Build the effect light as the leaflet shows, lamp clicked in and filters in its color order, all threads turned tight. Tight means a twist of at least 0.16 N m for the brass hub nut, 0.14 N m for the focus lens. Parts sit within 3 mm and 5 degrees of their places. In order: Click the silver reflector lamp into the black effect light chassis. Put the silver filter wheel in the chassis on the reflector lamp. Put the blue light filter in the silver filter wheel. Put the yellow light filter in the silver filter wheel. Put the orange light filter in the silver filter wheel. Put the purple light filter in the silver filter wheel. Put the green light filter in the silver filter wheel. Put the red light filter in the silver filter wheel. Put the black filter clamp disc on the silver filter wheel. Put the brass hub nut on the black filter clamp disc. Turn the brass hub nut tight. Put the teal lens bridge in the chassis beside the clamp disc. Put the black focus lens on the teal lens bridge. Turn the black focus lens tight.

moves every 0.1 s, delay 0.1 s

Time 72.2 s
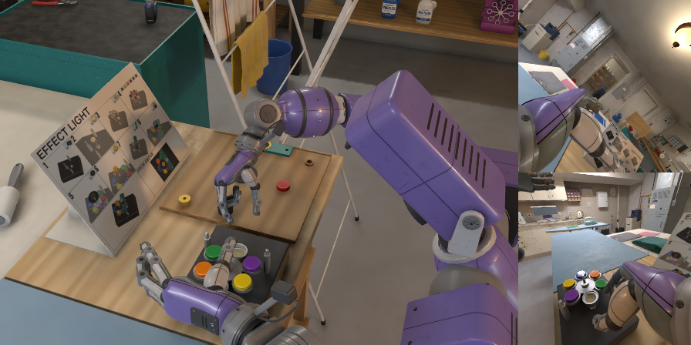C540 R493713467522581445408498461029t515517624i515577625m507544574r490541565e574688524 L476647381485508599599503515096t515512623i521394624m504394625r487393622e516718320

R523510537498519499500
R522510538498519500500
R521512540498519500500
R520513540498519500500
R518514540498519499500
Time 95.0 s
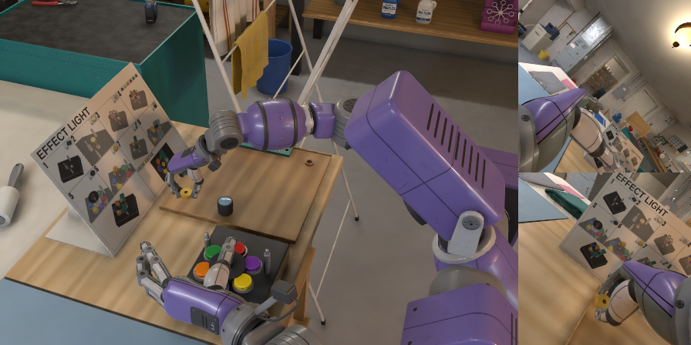C540 R457729501499600501403499523022t515529624i524565625m506566625r490542556e554685511 L476647381485508599599504515096t515512623i521394624m504394625r487393622e516718320

R521474453499484500500
R521474453500484499500
R521475453500483499500e502485500
R521476452499483499500
R521477452499483500500
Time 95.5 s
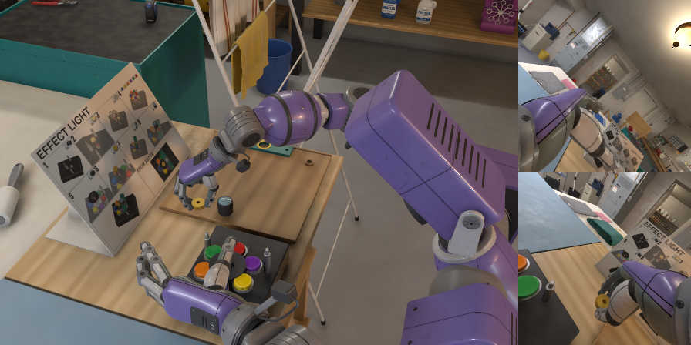C540 R467715477499600501400499494022t515529624i524565625m506566625r490542556e557679513 L476647381485508599599503515096t515512623i521394624m504394625r487393622e516718320

R521480451499483500500
R521483451500483500500
R522486449500482499500
R523491450500482499500e492493491
R521495452499483500500
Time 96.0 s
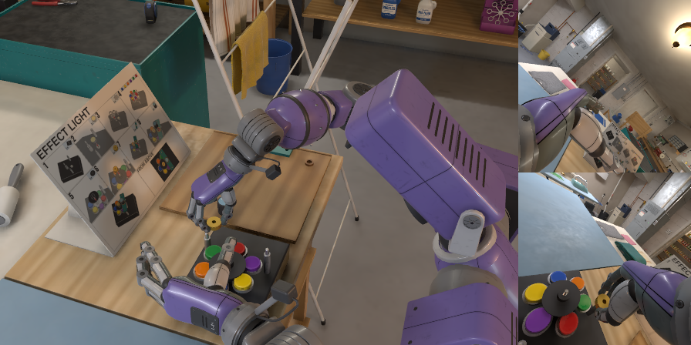C540 R478707452499600501407500464022t515529624i524565625m506566625r490542556e555675511 L476647381485508599599504515096t515512623i521394624m504394625r487393622e516718320

R516506464499488500500
R510514478499492500500i498490497r500501499
R504513491
hold
hold
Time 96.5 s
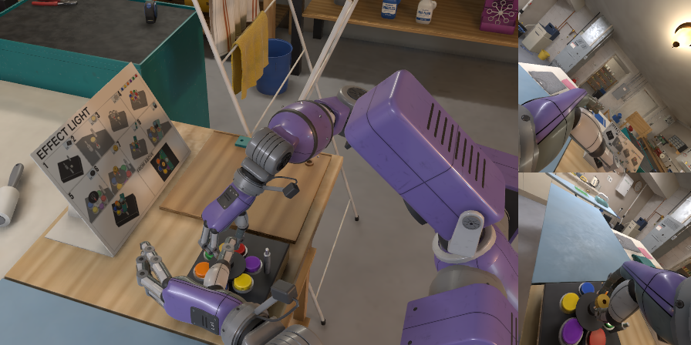C540 R484710438499600500414499449022t515529624i523565625m506566625r490543555e552676508 L476647381485508599599504515096t515512623i521394624m504394625r487393622e516718320

R500500500
R500501500
R500504500
R501507500
R501509500
R500509500
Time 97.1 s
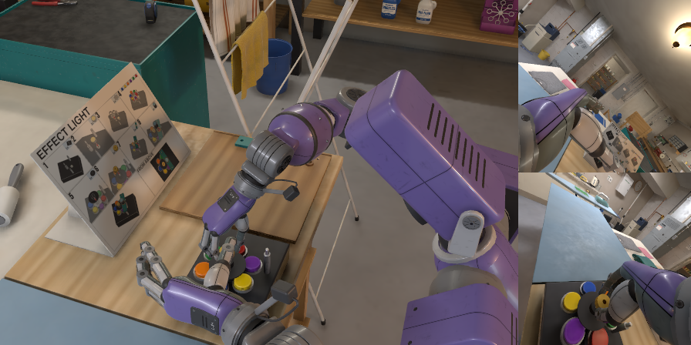C540 R484712438499600500414499449022t515529624i523565625m506566625r490543555e552677508 L476647381485508599599504515096t515512623i521394624m504394625r487393622e516718320

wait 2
R500501500
hold
R500501500500501499500
R499501500500506499500t501515496i499492498m501493498
R498501500500513498500t501513496m501494498
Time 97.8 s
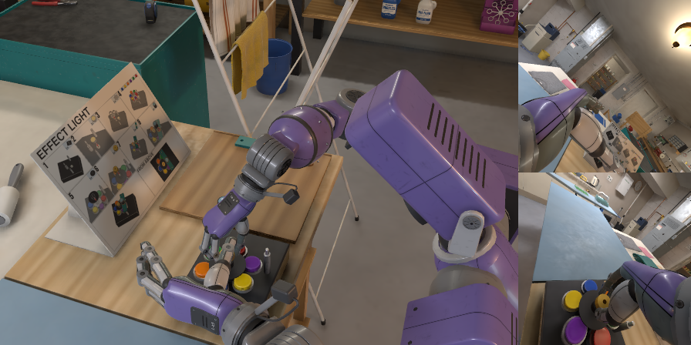C540 R484714438499600499413499450022t515528624i523565625m506566625r490543555e552678508 L476647381485508599599504515096t515512623i521394624m504394625r487393622e516718320

R498502500500529498500i499493498e495487492
R499502500501544499500t501512497m500495499
R499501500501552500500i499494498
R499501500501554500500t502514496e479482467
R499502501501555500500m499495498
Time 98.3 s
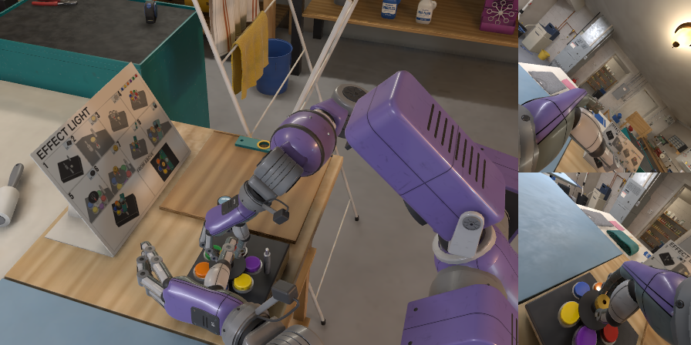C540 R484714438501600499400501503022t514527624i523564625m507566625r490543555e548672502 L476647381485508599599504515096t515512623i521394624m504394625r487393622e516718320

R500502501501554500500e478484457
R500502500501555500500e481479452
R500502500501554499500t503516496i499493498m500494498e488469449
R500501501502555499500t503517496i499492498e490474447
R500501501502552500500t502512497i499494499m500495499e490489453
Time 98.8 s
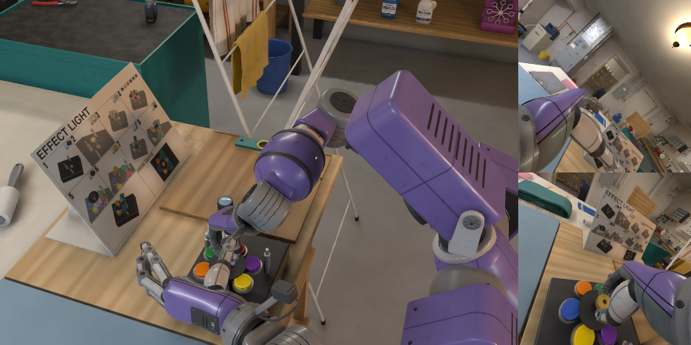C540 R484714438501600498444502583022t515528624i523565625m506565625r490543555e538661481 L476647381485508599599504515096t515512623i521394624m504394625r487393622e516718320

R500501500501539500500t500504499i500498500m500498500
R500501500500521500500t499500500i500501500m500501500
R500501500500499500500t500499500i500501500m500501500
R500501500500480500500t500498500i500502500m500502500
R500501500500462500500t500498500i500503500m500503500e511490527
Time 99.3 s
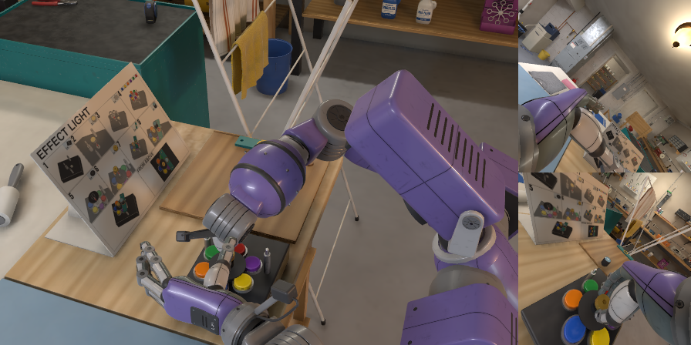C540 R484714438501600499494501600025t514526624i524566625m506567625r490543555e535659468 L476647381485508599599503515096t515512623i521394624m504394625r487393622e516718320

R500500501500450500500t500497500i500503500m500504500
R500499501499444500500
R500500500499443500500m500501500e522500549
R501500500499444500500i500502500m500501500r500498504
R501500500499443500500t500499500r500497506
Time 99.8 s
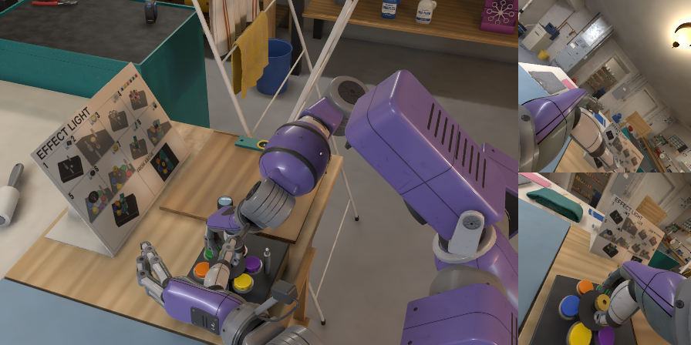C540 R484714438501600500421501562032t515523624i524569625m506571625r490543555e543656487 L476647381485508599599504515096t515512623i521394624m504394625r487393622e516718320

R500500500499443500500i500502500r500497507e523518543
R499500501499444501500r500499506
R499499501498447501500r500500505
R499499501498448500500
R499499500499450500500
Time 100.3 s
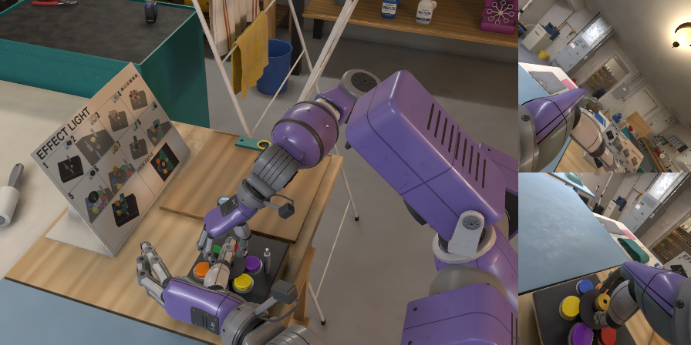C540 R484714438501600501405501467034t514522624i524571625m506572625r490540564e553666506 L476647381485508599599504515096t515512623i521394624m504394625r487393622e516718320

R499500500499451500500e490533500
R499500500499456500500t501505500i500495500m500495500
R499501500499470500500
R500500500499483500500i500495500m500495500
R500500500500493500500t500501500i500499500m501500500
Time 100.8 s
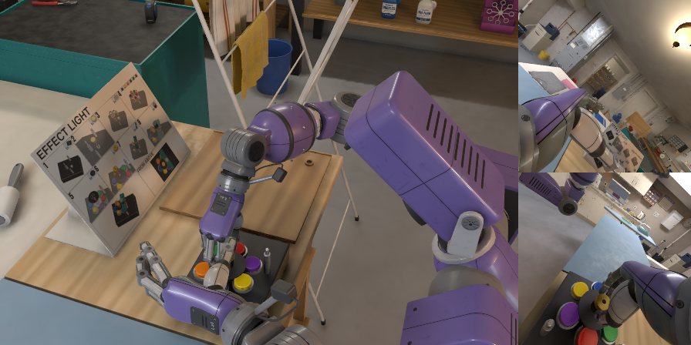C540 R484714438501600500455500411028t515525624i524568625m506568625r490540566e549679506 L476647381485508599599503515096t515512623i521394624m504394625r487393622e516718320

R500500500t500505499i499498499m500499499r500500499
Rt501512497i499495498m500496498r500500497
Rt501516495i499493498m499493497
R499500500500510500500r500500497
R499500500500529500500t501515496i499493498m500494498r500500497
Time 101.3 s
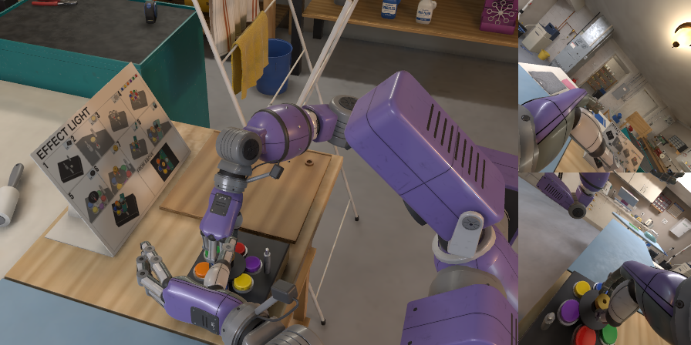C540 R484714438501600500460500408023t515528624i523565625m506566624r490540563e548680505 L476647381485508599599504515096t515512623i521394624m504394625r487393622e516718320

R500499500500545500500
R500500500500551500500r500500497
R500500499500551500500r500501497
R499500499500553500500e495471485
R499500499500556500500
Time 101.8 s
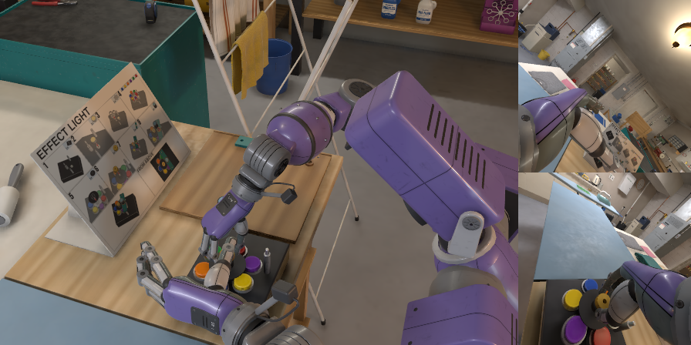C540 R484714438501600500410501457022t515528624i524565625m506565624r490541559e553671507 L476647381485508599599504515096t515512623i521394624m504394625r487393622e516718320

R499500500500558500500r500501498
R499500500500558500500e478480459
R499500500501558499500
R499500500501559499500t503516496i499494499r500501499
R499500500501559499500e477497449
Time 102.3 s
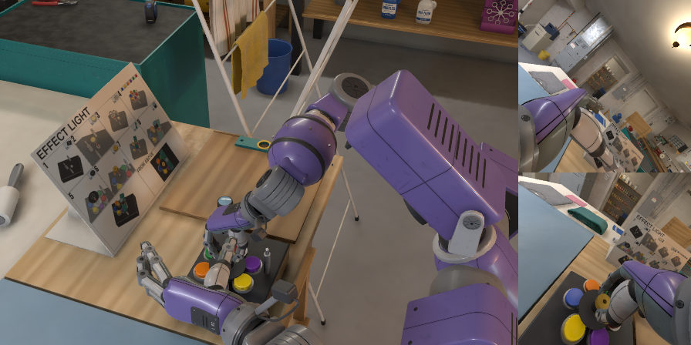C540 R484714438501600499414501551022t514528624i524565624m506565624r490542556e544660491 L476647381485508599599504515096t515512623i521394624m504394625r487393622e516718320

R500500500501557499500e483495450
R500500500501557499500e486499452
R500500500501555499500t503512497i499496499m500496499
R500500500501542499500t501504499i500498499m500499499e491509469
R500500500500523499500t500499500i500501500m500500499
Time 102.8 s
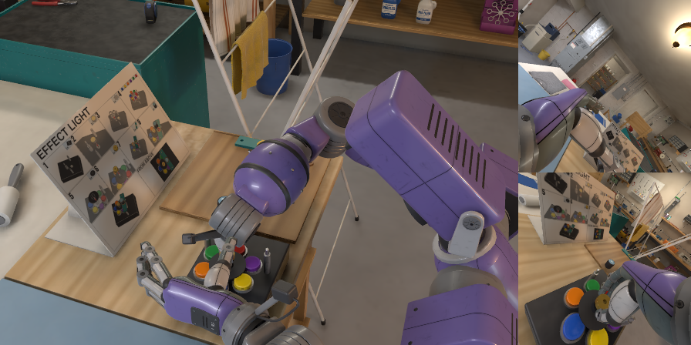C540 R484714438500600499497501600022t514528624i523565625m506565624r490543556e535660467 L476647381485508598599504515096t515512623i521394624m504394625r487393622e516718320

R500500500500501499500t500498500i500501500m500501500
R500500500500482499500t501498500i500502500m500502500
R500500500499464500500t501498500i500503500m500503500
R501500500499453500500t500497500i500504500m500504500e514485534
R501500500499447500500t500497500m500502500r500499502
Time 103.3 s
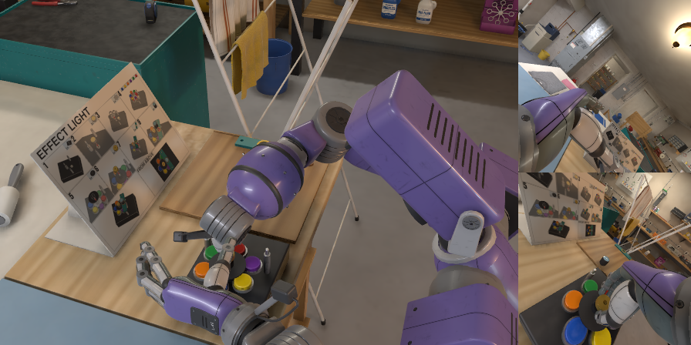C540 R483714438501600500492500600028t514524624i524567625m506568624r490543556e535659468 L476647381485508599599504515096t515512623i521394624m504394625r487393622e516718320

R501500500500446500500t501498500i500503500m500502501r500499505
R500500500499448500500r500497506
R500500500499447500500r500498506
R500500500499447500500m500501500r500499505
R500501500499447500500r500500504e521517542
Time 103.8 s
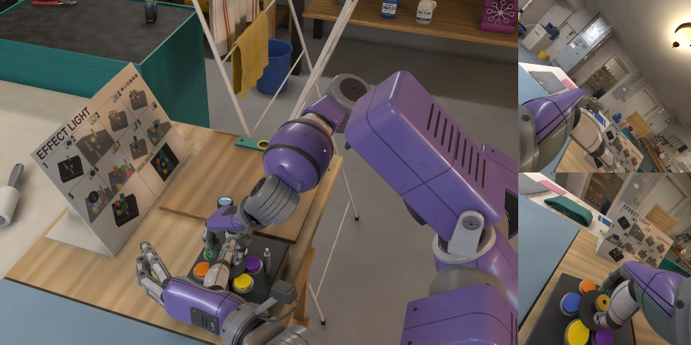C540 R484714438501600500415501552034t515522624i524571625m506571625r490540562e544657490 L476647381485508599599504515096t515512623i521394624m504394625r487393622e516718320

R500501501499447500500
R500500501499446500500
R500500501499448500500
R499500501498450499500e504524513
R499501500499449499500
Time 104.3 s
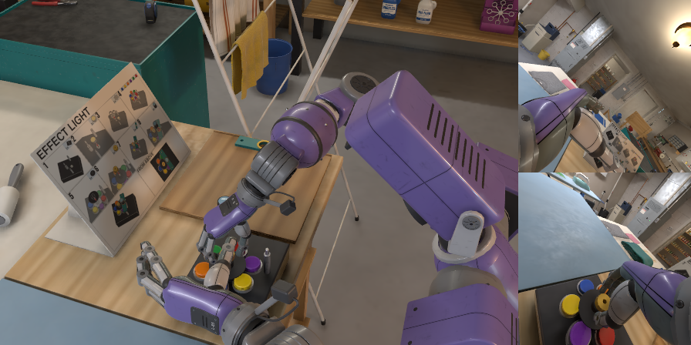C540 R484714438500600501408501462035t515522624i524571625m506572625r490540566e553668507 L476647381485508599599504515096t515512623i521394624m504394625r487393622e516718320

R499501500499450500500t500501500m500499500
R499501500499461500500t500505500i500496500m500496500
R499500500499475500500
R500500500499488500500m500496500
Rt500499500i500496500m500496500
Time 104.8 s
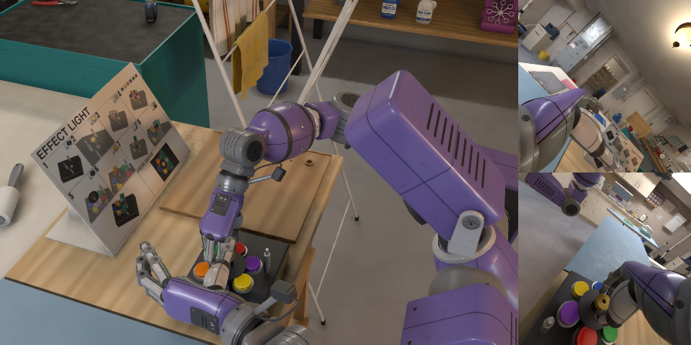C540 R484714438500600500457500410029t515525624i524568625m506569625r490540566e549679505 L476647381485508599599503515096t515512623i521394624m504394625r487393622e516718320

R500500500t501502500i500501500m500499500
Rt501508498i500498499m500498499r500500498
R500500500500501500500t501512497i499497499m500497498r500500497
R500500500501516500500e507489506
R500500500501536499500t501511498i499496500m500495499r500500497
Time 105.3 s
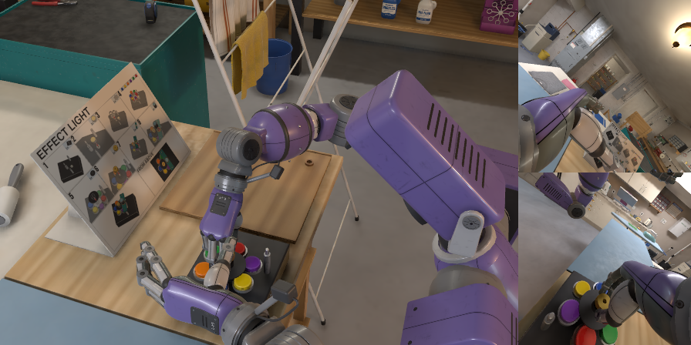C540 R484714438501600499458499409024t515527624i523566624m506566624r490540564e549679505 L476647381485508599599504515096t515512623i521394624m504394625r487393622e516718320

R500499499500548500500t501511497i499495499r500500497
R500500499500550500500t502513497i499494499m499494499e509470500
R500500499500551500500t502515496i499493498m499494498r500500497
R500500499500553500500t503516496i499492498m500493498
R499500499500554500500r500501497e487474473
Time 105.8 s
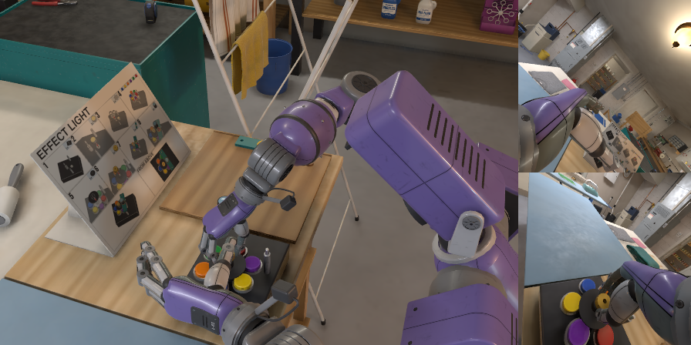C540 R484714438501600500404501470022t514528624i523566625m506565625r490540559e553666506 L476647381485508599599504515096t515512623i521394624m504394625r487393622e516718320

R499500499500556500500
R499500500501557500500
R499500500501558499500r500501499e476486451
R499500500501559499500
R499500500501558499500t503515496i499495499m499495498r500501499
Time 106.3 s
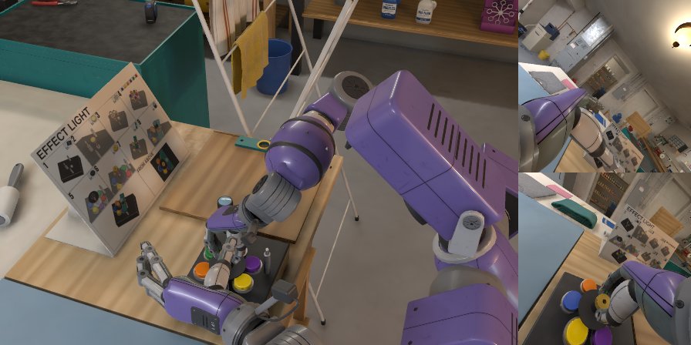C540 R484714438501600499423501564022t514527624i523564625m506564625r490542557e544656489 L476647381485508599599504515096t515512623i521394624m504394625r487393622e516718320

R500500500501558499500t504515496r500501499e480505452
R500500500501558499500t504514496i500496499m500496498
R500500500501553499500t503509498i500497499m500497499
R500500500500537499500t500502500i500499500m500499500
R500500500500520499500t500499500i499500500m500501500r500499501
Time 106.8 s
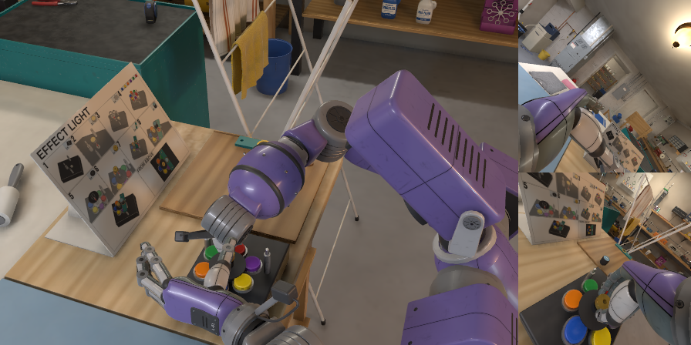C540 R484714438500600500507500600023t513527624i524565625m506565625r490543556e535659467 L476647381485508598599504515096t515512623i521394624m504394625r487393622e516718320

R500500500500497499500t500498500i500501500
R500501499500478499500t501498500i500502500m500502500
R501500499499462500500t501498500i500503500m500502500e510486525
R501500500499452500500t500496500i500504500m500504500
R501500501500447500500t500497500
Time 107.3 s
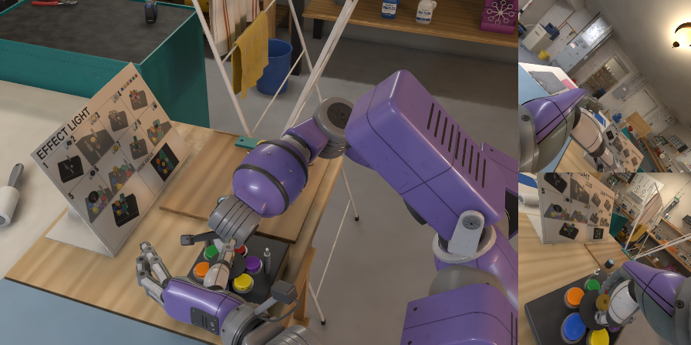C540 R484714438500600500480501598029t514524624i523567625m506568625r490542557e536659469 L476647381485508599599504515096t515512623i521394624m504394625r487393622e516718320

R500500500499446500500t501498500i500503500m500503500r500499504
R500500500499447500500r500499505
R500500500499447500500r500498506
R500500500499447500500t501500500i500501500r500499505e522512544
R500500500499447500500r500500504
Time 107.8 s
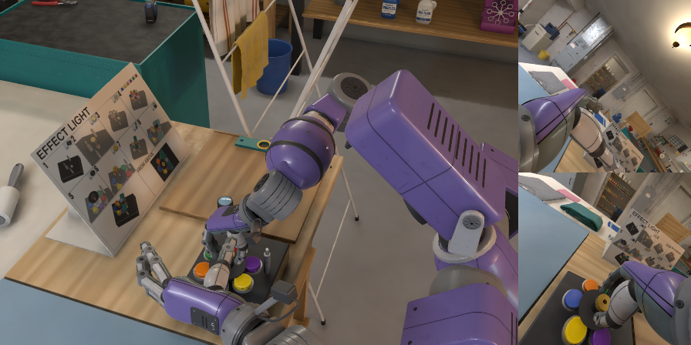C540 R484714438501600500408501540035t514521624i523571625m506571625r490540562e545658491 L476647381485508599599504515096t515512623i521394624m504394625r487393622e516718320

R500500501499447500500
R500500501499447500500e516524530
R499501501498448500500r500500501
R499501501498449499500
R499501501499450499500
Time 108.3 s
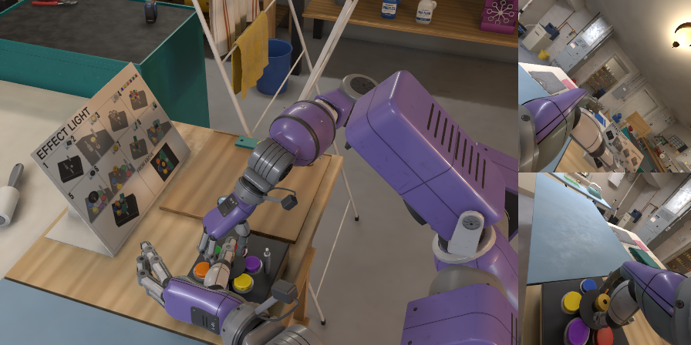C540 R484714438500600500413501451035t515522624i523572625m506571625r490540566e553668507 L476647381485508599599504515096t515512623i521394624m504394625r487393622e516718320

R499500500499451500500t500503500i500498500m500498500e488523494
R499500499499463500500t500505500i500496500m500495500
R499500500499478500500i500496500
R500501500500490500500t500504500i500496500m500495500
Rt500501500i500501500m501500500
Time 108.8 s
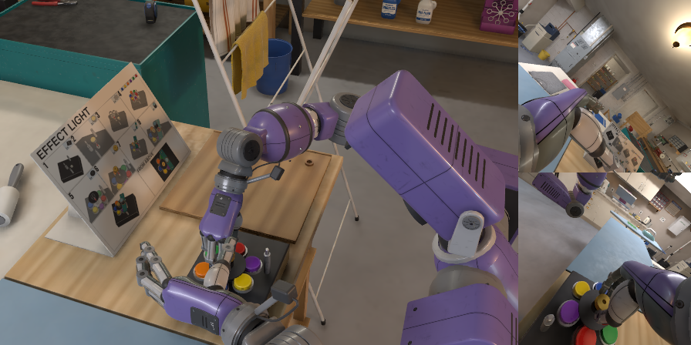C540 R484714438501600500460500409027t515525624i523568625m506567625r490540566e549678505 L476647381485508599599504515096t515512623i521394624m504394625r487393622e516718320

Rt500506499i500499500m500498499r500500499
Rt501513497i499496499m500496498r500500497
R500500500500504500500t501517495i499493498m500493497
R500500500500521500500r500500497
R500500500500539500500t501516496i500493499m500492498r500500497e515478511
R500499499500549500500i499493499
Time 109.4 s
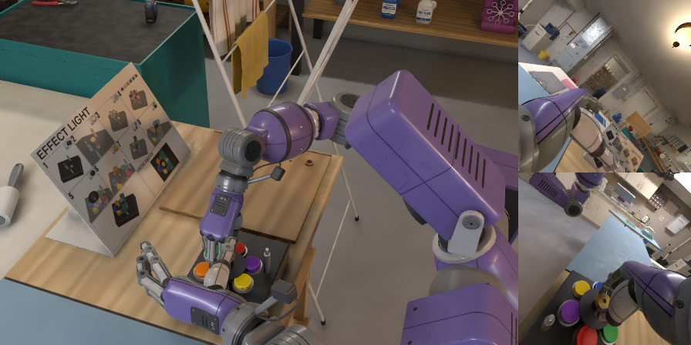C540 R484715438501600500451500413023t515528624i523566625m506565624r490540563e550678506 L476647381485508599599503515096t515512623i521394624m504394625r487393622e516718320

R500500499500550500500r500500497
R500500499500551500500r500501497
R500500499500553500500t503515496i499495498m500493497
R499500499500555500500t503512497i499496499m500494498r500501497e486475472
R499500500500557500500t503511497m500495498r500501498
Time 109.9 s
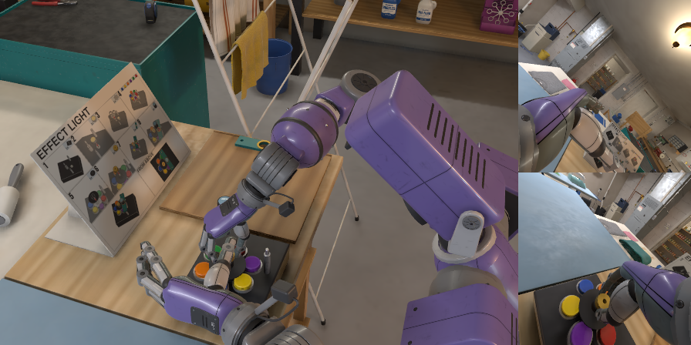C540 R484715438501600500401501483022t514528624i523565625m506565625r490541558e552664504 L476647381485508599599504515096t515512623i521394624m504394625r487393622e516718320

R499500500501557499500t503512497e478481456
R499500500501558499500r500501499
R499500500501558499500i500496499r500501499e477492449
R500500500501558499500
R500500500501559499500
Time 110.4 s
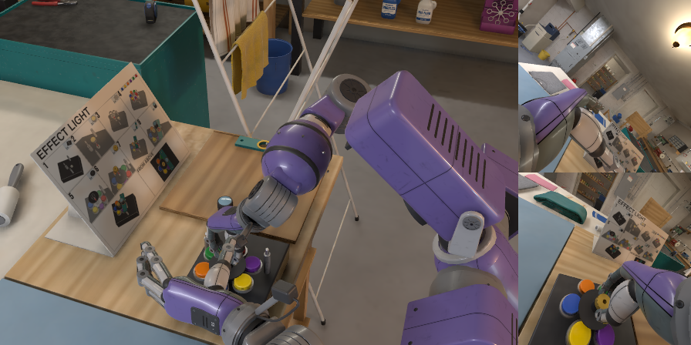C540 R484715438501600499432501573023t514527624i523565625m507565625r490543556e542656484 L476647381485508599599504515096t515512623i521394624m504394625r487393622e516718320

R499500499501558499500
R500500499501551499500t502507498i499498499m500497499
R500500500501535499500t501501500i499500500m500499500e492508473
R500500500500514499500t501499500i500501500m500500499
R501500500500493499500t501498500i500502500m500501500e501500505
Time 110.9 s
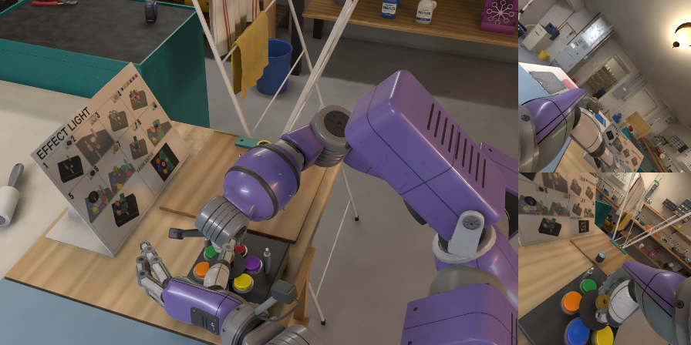C540 R484715438500600500514500599024t513527624i523565625m507566625r490543556e534661464 L476647381485508598599503515096t515512623i521394624m504394625r487393622e516718320

R501501500500474499500t501498500i501503500m500502500
R500500500500459500500t500497500i500503500m500502500e511486527
R500500500499450500500t500496500i500504500m500504500
R501500500499448500500
R501500500499448500500t500499500r500499504
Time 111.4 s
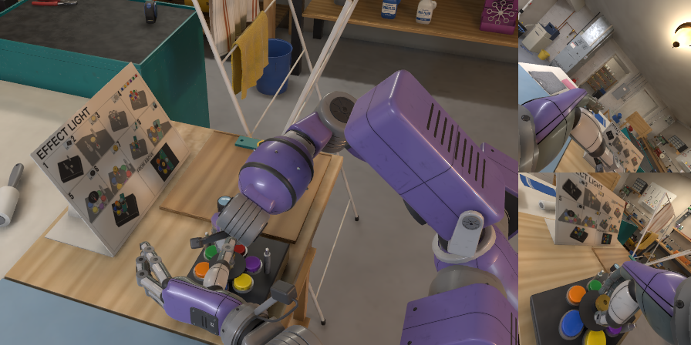C540 R484715438501600500465500594031t514523624i524569625m507569625r490543556e538657474 L476647381485508599599504515096t515512623i521394624m504394625r487393622e516718320

R500500500499447500500t501500500i500501500m500501500r500499505
R500500500499446500500r500499505
R500500500499447500500r500499505e521514543
R500500500499447500500r500499505
R500500500499446500500i500501500r500499504
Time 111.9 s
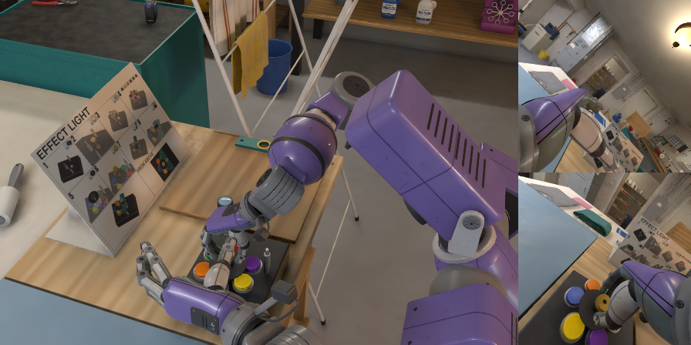C540 R484715438501600500404501528035t515521624i524571625m507571625r490541561e547660496 L476647381485508599599504515096t515512623i521394624m504394625r487393622e516718320

R500500501499447500500e516521528
R499500501499449500500
R499500501498449500500r500500501
R499501501498450499500
R499501501498454499500t500504500i500497500m500497500
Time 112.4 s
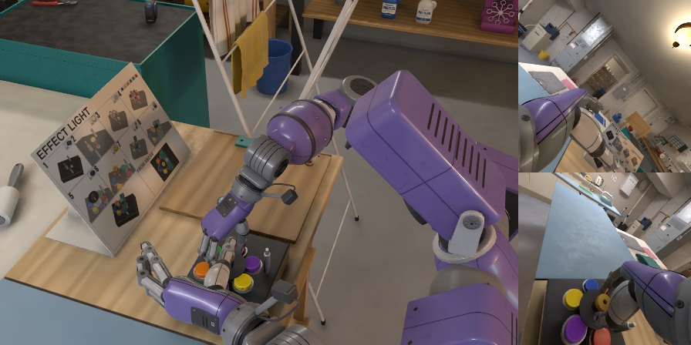C540 R484714438501600501420501439035t515521624i524572625m507571625r490540566e553671508 L476647381485508599599504515096t515512623i521394624m504394625r487393622e516718320

R499500499499466500500t500505500i500496500m500496500
R499500499499480500500m500496500
R500500500500492500500t500504500i500496500m500496500
Rt500499500i500496500
Rt500503499i499500500m500499500
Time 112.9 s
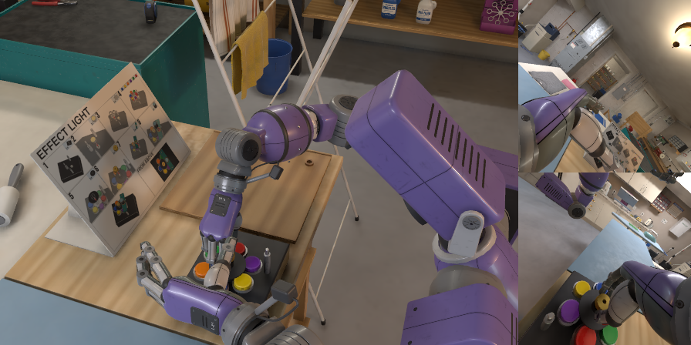C540 R484715438501600499460500408027t515525624i524568625m507567625r490541566e549680505 L476647381485508599599504515096t515512623i521394624m504394625r487393622e516718320

Rt501510497i499498499m500497498r500500497
R500500500500506500500t501516496i499495498m499494497
R500500500500524500500t501516496m499493497r500500497e510486509
R500500500501542500500i500494499r500500497
R500499499501549500500r500500497
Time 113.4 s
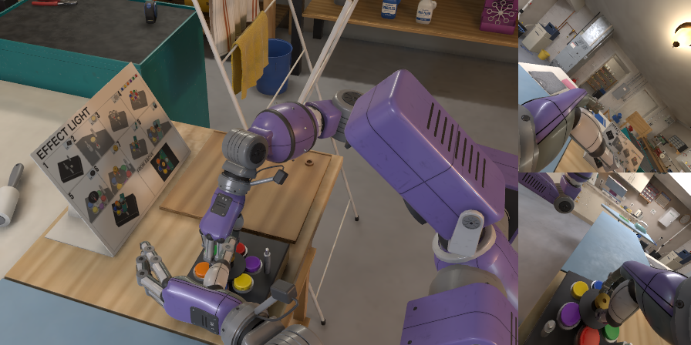C540 R484715439501600500441500419023t515528624i523566624m506565624r490541563e550677506 L476647381485508599599503515096t515512623i521394624m504394625r487393622e516718320

R500500499500550500500t502515496i499493498m500493498r500500497e506471497
R500500499499552500500i499493498r500500497
R500500499500553500500e491471477
R499500499500556500500r500501497
R499500499501557500500
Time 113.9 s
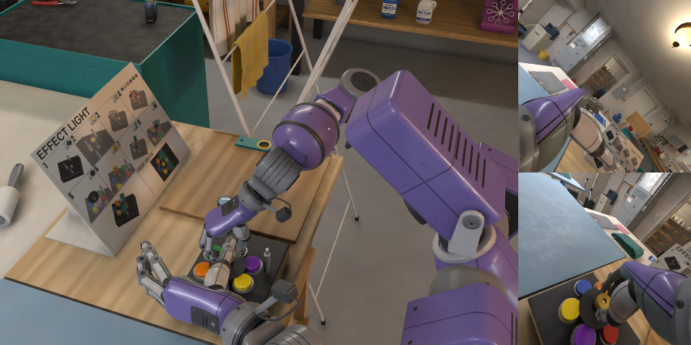C540 R484715438501600499400501496022t514528624i524565624m506565624r490541559e552663504 L476647381485508599599504515096t515512623i521394624m504394625r487393622e516718320

R499500500501559500500e476483454
R499500500501558499500t504516496r500501499
R499500500501559499500e477494448
R499500500501558499500
R499500500501559499500
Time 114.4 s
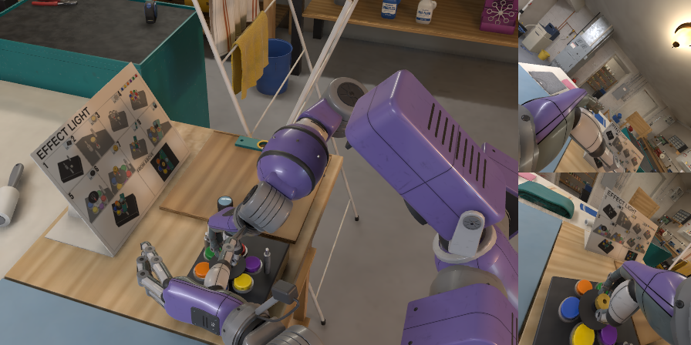C540 R484715438501600499443501582022t514527624i524565624m506564624r490542556e541656482 L476647381485508599599504515096t515512623i521394624m504394625r487393622e516718320

R499500500501558499500i499495499m500495499r500501500
R500500500501547499500t502508498i499498499m500497499
R500500500501531499500t501500500i500501500m500499500r500499500e493506475
R500500500500509499500t500498500m500500499r500499500
R500500500500488500500t501498500i500502500m500501499e502499509
